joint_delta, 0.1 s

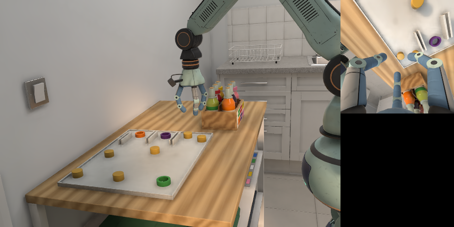R joints 11 22 104 1 48 50, 466 -96 151, 0 -1 -100, 47 -88 1, 54, tips 0 -35 147, 30 17 147, -30 18 146. Torso joints 304. Base. Camera 127 1021 478, 34 -90 -28, -94 -34 -8

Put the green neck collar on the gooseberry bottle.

R439507514497479563501t500499500i500500500m500500500 B500500500
